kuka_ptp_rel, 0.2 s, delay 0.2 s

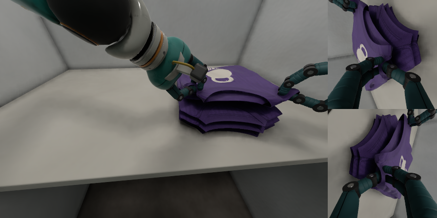R joints 24 73 -24 113 95 -40 -30, 468 -236 115, 45 65 -62, 36 50 79, 0, tips 0 -7 142, 12 8 145, -12 9 145. L joints 91 50 -98 123 -163 44 -95, 460 -19 117, 56 -55 -62, -43 44 -79, 0, tips 0 5 142, 12 -5 145, -12 -5 145. Torso joints 479. Base. Head 10 38. Camera 193 15 246, 78 14 -62, 17 -99 0

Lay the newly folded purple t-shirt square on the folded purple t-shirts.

R: PTP_REL {A1 -0.18, A2 0.16, A3 -0.39, A4 0.17, A5 -0.66, A6 0.05, A7 0.41}
L: PTP_REL {A1 -1.49, A2 -0.13, A3 1.19, A4 -0.01, A5 0.82, A6 0.14, A7 -1.93}
